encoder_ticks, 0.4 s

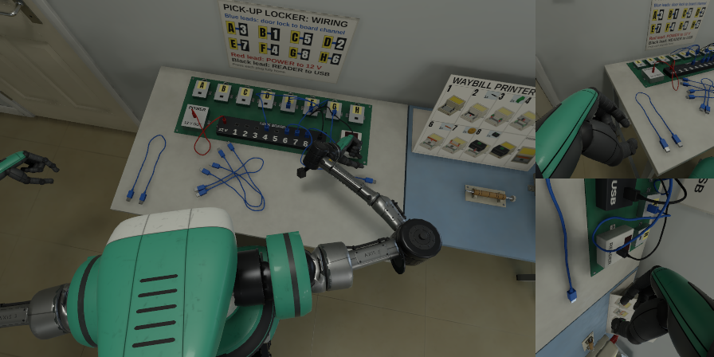R joints 97 91 -97 129 34 -102 18, 373 -503 132, -38 -80 -47, 91 -22 -36, 12, tips 15 27 125, 15 66 125, 7 43 74, -10 41 66, -22 39 59. L joints 78 98 -66 88 143 -74 -25, 424 431 215, -19 -58 -79, -92 38 -5, 9, tips 15 -29 124, 15 -64 126, 7 -43 74, -10 -40 66, -21 -39 59. Torso joints 209. Base. Camera 43 -156 1061, 32 -4 -95, -14 -99 0
3150,3081,947,3518,2430,884,2256,12,15,27,125,15,66,125,7,43,74,-10,41,66,-22,39,59,2936,3162,1294,3053,3678,1201,1758,9,15,-29,124,15,-64,126,7,-43,74,-10,-40,66,-21,-39,59,209,0,0,2048

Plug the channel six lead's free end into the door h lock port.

3062,3131,880,3529,2261,967,2585,13,15,27,125,15,66,125,7,44,74,-10,41,65,-21,40,59,2936,3162,1294,3053,3678,1201,1759,9,15,-29,124,16,-64,126,7,-43,74,-10,-40,66,-21,-39,59,209,0,0,2048
